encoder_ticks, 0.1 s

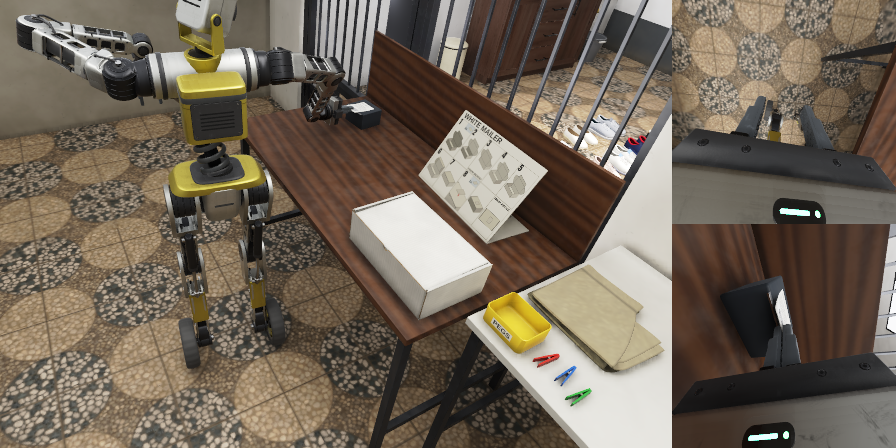R joints 61 57 -122 65 9 -80 57, 413 -656 865, 26 -96 -14, 4 -14 99, 0. L joints 108 47 -111 134 84 -75 87, 343 151 1022, 17 0 -98, 1 -100 0, 50. Torso joints 479. Base. Camera -1320 181 1824, 69 -33 -64, -37 -93 8
2740,2691,664,2792,2146,1143,2699,0,3282,2585,784,3571,3001,1191,3039,50,479,0,0,2048

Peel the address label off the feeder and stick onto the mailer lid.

2755,2709,665,2830,2140,1123,2690,0,3282,2584,784,3571,3001,1191,3039,50,479,0,0,2048
